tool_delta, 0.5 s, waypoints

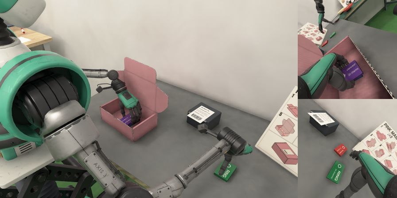R 298 648 549, 3 100 0, 66 -2 75, 96, tips 15 -26 115, 21 120 115, 4 120 117, -13 120 113, -28 114 95. L -97 699 855, 2 100 -3, -73 3 68, 50, tips 15 -13 124, 21 -78 125, 4 -78 125, -13 -77 122, -28 -74 109. Base. Camera 1510, 0 56 83, 100 0 0

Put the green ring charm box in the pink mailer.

R516515556500500501500t500513508i500482510m500481508r500482508l500482512 L500501502500500500485t501478496i500512498m500506499r500503500l500500500 B500500500
